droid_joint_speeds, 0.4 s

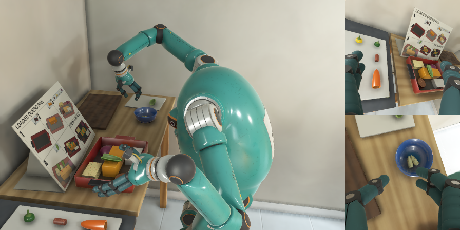R joints 119 68 -94 111 -75 102 79, 417 -260 150, -19 -38 -91, -96 26 9, 45, tips 0 -32 145, 12 31 147, -12 31 147. L joints -9 38 84 129 -69 86 -88, 271 477 254, 86 -35 -37, -19 -89 41, 126, tips 0 75 145, 12 -74 147, -12 -74 147. Torso joints 433. Base. Camera 2 1231 824, 12 -89 -45, -99 -16 3

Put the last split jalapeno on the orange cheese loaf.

[-0.13, 0.70, -0.02, 0.48, -0.48, -0.03, -0.84, 0.64, 0.000, 0.000, 0.000, 0.000, 0.000, 0.000, 0.000, 0.000, 0.000, 0.00, 0.00, 0.00, 0.00, 0.00, 0.00, 0.00, 0.00, 0.000, 0.000, 0.000, 0.000, 0.000, 0.000, 0.000, 0.000, 0.000, 0.000, 0.000, 0.000, 0.000]
